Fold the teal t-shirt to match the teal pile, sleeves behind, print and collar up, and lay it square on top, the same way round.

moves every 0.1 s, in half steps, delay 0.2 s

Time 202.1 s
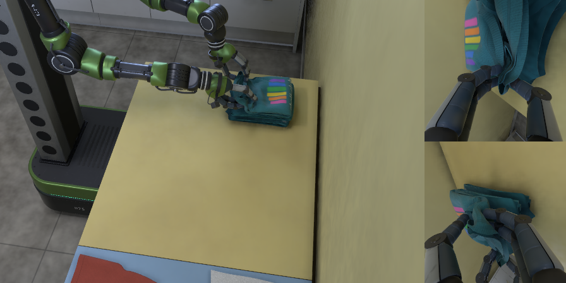C551 R521793529565576504424564510025t500445646i512489637m488485636e387749540 L527790559571564471435576508000t500519643i512502645m488505644e428736623

Li500490501m500491501
Li500489501m500489501
Li500488501m500488501
Li500488501m500488501
Li500487501m500487501
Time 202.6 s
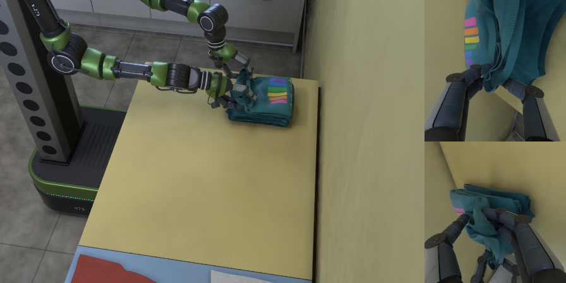C551 R521793529565576504424564510025t500445646i512489637m488485636e387749540 L527790559571564471435576508000t500504638i512485647m488488646e428736623

Li500487501m500487501
Li500487500m500487501
Li500487499m500487500
Li500488499m500487499
Li500492499m500489499
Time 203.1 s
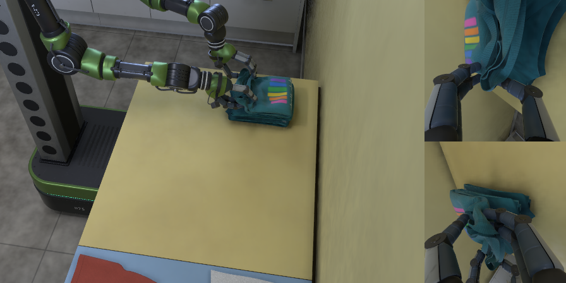C551 R521793529565576504424564510025t500445646i512489637m488485636e387749540 L527790559571564471435576508019t500502637i512464648m488467648e428736623

hold
hold
R494500502 L494500502
R490502502 L490504504
R486506503 L484506503
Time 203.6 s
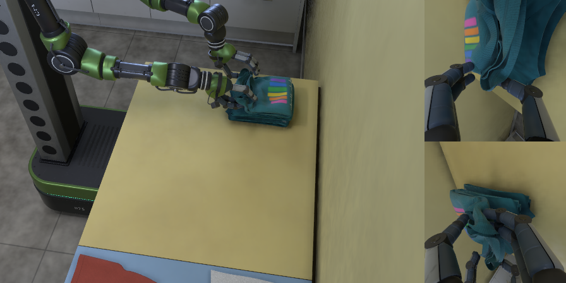C551 R521793529565576504424564509025t500445646i512489637m488485636e386749540 L527790559571564471435576508028t500502637i512456647m488456647e428737623

R484506503 L482508505
R480508505 L478510505
R476510505 L476510505
R474510507 L474508505
R472508505 L472508505
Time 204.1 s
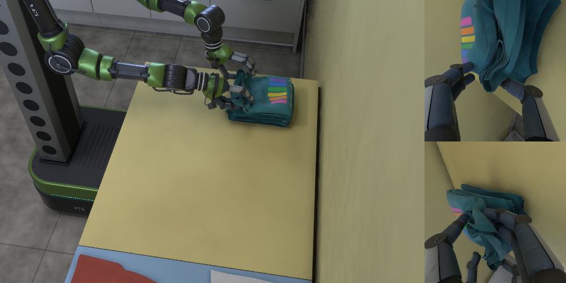C551 R518795530565576504424564510025t500445646i512489637m488485636e384750540 L524792559571564471435576508029t500502637i512456647m488456647e425738624

R470506507 L470508505
R466506507 L468506505
R466506507 L466506507
R464504507 L464504507
R464502507 L464502509
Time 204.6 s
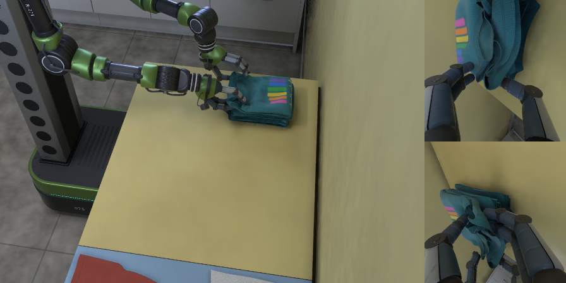C551 R512797531565576504424564509025t500445646i512489637m488485636e379750541 L518794560571564471435576508029t500502637i512456647m488456647e421741626

R464500507 L462500509
R462498507 L462498507
R462498507 L462498507
R462496507 L462496507
R464496509 L464496507
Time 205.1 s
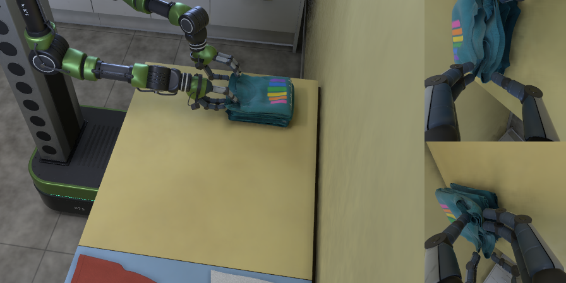C551 R504798532565576504424564509025t500445646i512489637m488485636e370751542 L510794561571564471435576508029t500502637i512456647m488456647e414744630

R466496509 L466496507
R466496507 L466496507
R506498500 L506498500
hold
hold
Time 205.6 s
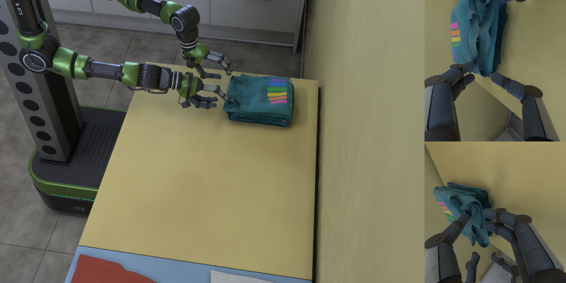C551 R498797533565576504424564509025t500445646i512489637m488485636e364751543 L504794563571564471435576508029t500502637i512456647m488456647e409746632

L504502500
hold
hold
R490478502498498502500 L490480502500498502500
R484460503496496504500 L486464503500496504500
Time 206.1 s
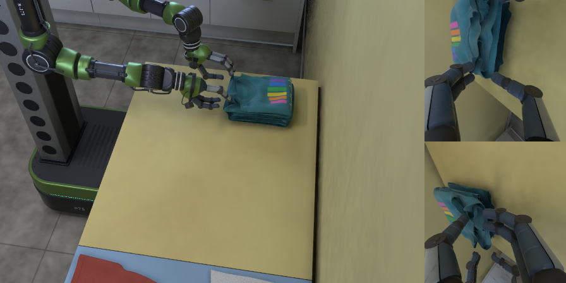C551 R500797533565576504424564510025t500445646i512489637m488485636e366751543 L506794562571564471435576508029t500502637i512456647m488456647e411745632

R484448501494494506500 L484450503500494506500
R488442502494492506500 L488446504500494508500
R494440498494492508500 L494444506500494508500
R498440496494492508500 L502444508500494508500
R502440492492494508500 L506444508500494508500
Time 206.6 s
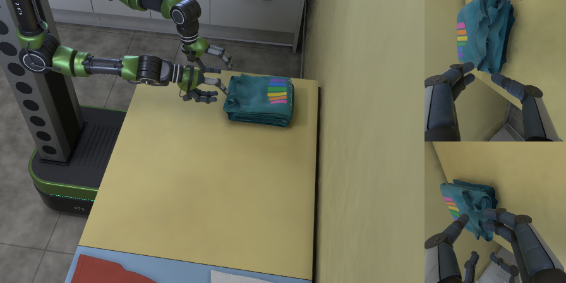C551 R498788533562578504421562504025t500445646i512489637m488485636e364751543 L504785563569567474432573505029t500502637i512456647m488456647e411745631

R504440492494494506500 L508444508500494508500
R508440492494494506500 L508446504500494508500
R512440494494492506500 L512444502498494508500
R518442495494492508500 L516446499498494508500
R524444493492492508500 L522448499500494508500
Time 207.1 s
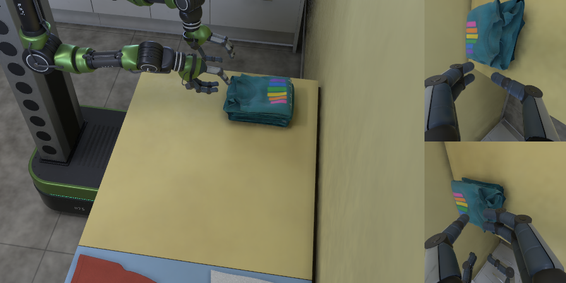C551 R499777531558581503419558498025t500445646i512489637m488485636e367751543 L505775564567570476428569502029t500502637i512456647m488456647e414744629

R530446493494492508500 L526448497500494508500
R532450493494494506500 L528452495500494506500
R524464497496496504500 L520466497500496504500
R512478498
hold
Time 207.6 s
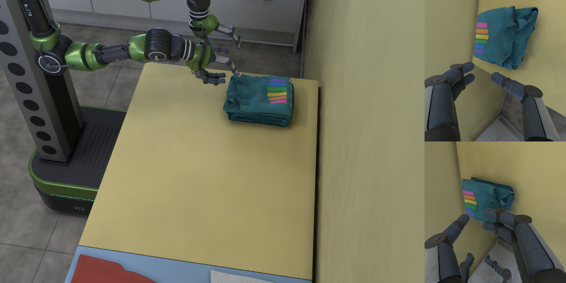C551 R505766529554584502416554491025t500445646i512489637m488485636e378750541 L511764563564574478424565498029t500502637i512456647m488456647e423739624

hold
R498498502
L498498502
hold
hold
R500500502
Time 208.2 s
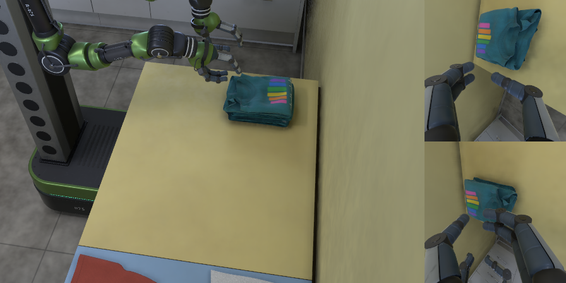C551 R506765529553585502416553490025t500445646i512489637m488485636e379750541 L511763563564574479424565498029t500502637i512456647m488456647e424739624

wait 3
R508508500500496498500t500508500i500536510m500537511 L504508498502504500500t500525509i500508500m500508500
R518516499500494498500t500511500m500540511 L510518496504508500500i500512500m500512500
R524522497502492496500t500511500 L514526497506510498500i500512500m500512500
R526524495502490496500t500511500 L514530497506510498500i500512500m500512500
R524526495502490496500t500511500 L514530495506510498500t500499499i500501499m500501499
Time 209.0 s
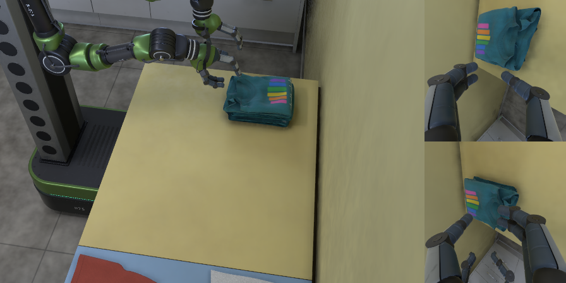C551 R509767529554584504417554488048t500454646i512521646m488519646e381750540 L513766562563574478424565502041t500524645i512466647m488466647e424738623

R524526497502490496500t500512500 L512528494506510498500t500489496i500505498m500505498
R522526497502490496500t500512500m500501500 L512528494506510498500t500499500i500502500m500502500
R520528497502490496500t500502499i500498499m500498499 L512528496506510498500t500495499i500508499m500508499
R518530497502490496500t500509497i500492498m500492498 L512530496506512498500t500491497i500512498m500512498
R516530499502490496500t500503499i500499500m500499500 L510530496506510498500t500505501i500502500m500502500
